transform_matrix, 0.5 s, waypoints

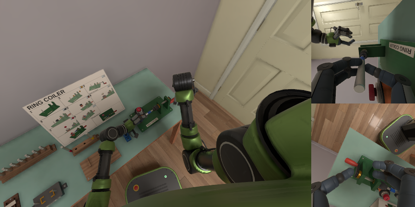R 473 -289 155, 0 0 -100, -82 57 0, 37, tips 0 -27 129, 12 27 131, -12 27 131. L 465 -87 92, 29 -95 7, 19 -1 -98, 3, tips 0 10 130, 12 -10 130, -12 -9 130. Base. Camera 99 -23 792, 51 -17 -84, -32 -95 0
right matrix: -0.574 -0.819 -0.001 0.473 -0.819 0.574 -0.005 -0.289 0.005 -0.001 -1.000 0.155; gripper: 0.037; thumb: 0.000 -0.027 0.129; index: 0.012 0.027 0.131; middle: -0.012 0.027 0.131
left matrix: -0.938 0.186 0.294 0.465 -0.302 -0.013 -0.953 -0.087 -0.173 -0.982 0.069 0.092; gripper: 0.003; thumb: 0.000 0.010 0.130; index: 0.012 -0.010 0.130; middle: -0.012 -0.009 0.130
base: 0.000 0.000 0.000

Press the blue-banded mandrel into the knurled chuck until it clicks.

right matrix: -0.574 -0.819 -0.002 0.473 -0.819 0.574 -0.004 -0.289 0.005 -0.001 -1.000 0.155; gripper: 0.038
left matrix: -0.937 0.173 0.303 0.468 -0.304 0.023 -0.952 -0.094 -0.172 -0.985 0.031 0.092; gripper: 0.000; thumb: 0.000 0.006 0.128; index: 0.012 -0.005 0.128; middle: -0.012 -0.005 0.129
